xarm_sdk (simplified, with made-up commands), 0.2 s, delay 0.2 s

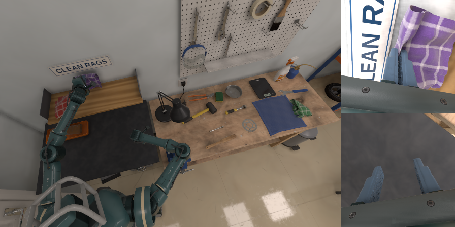R 481 -163 107, 24 4 -97, -60 -78 -18, 50. L 794 103 476, 95 11 -30, -30 -2 -95, 3. Base. Camera 59 -371 1218, 47 -3 -88, -14 -99 -4
right.set_servo_cartesian([481.1, -163.1, 107.0, -169.5, -9.6, -39.4])
right.set_gripper_position(386)
left.set_servo_cartesian([794.1, 102.6, 475.7, -107.6, 0.7, -83.3])
left.set_gripper_position(24)
base.move(0.0, 0.0, 0.0)

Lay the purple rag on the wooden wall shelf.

left.set_servo_cartesian([793.1, 102.5, 468.6, -107.5, 0.7, -83.3])
left.set_gripper_position(0)
base.move(0.1, 0.0, 0.0)
